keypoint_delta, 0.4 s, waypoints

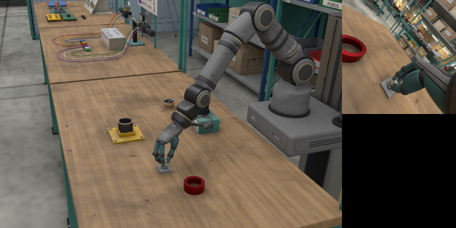R -7 620 1002, -10 99 -8, -79 -13 -60, 8, tips 13 28 105, 20 49 106, 5 49 106. Base. Camera 653, 1 42 91, 100 -2 0

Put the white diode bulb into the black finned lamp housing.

R492462520484499494497499503t501511496i499493497m500494497 B500500500
